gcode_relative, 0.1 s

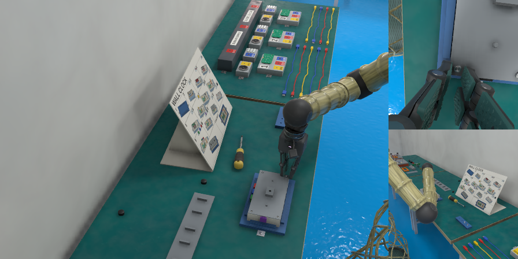R 475 -110 63, 0 -3 -100, 98 -22 0, 16. Base. Camera 480 1161 1105, 20 -79 -58, -97 -25 0

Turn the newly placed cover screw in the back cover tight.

G91 G1 X0.1 Y-0.2 Z3.0
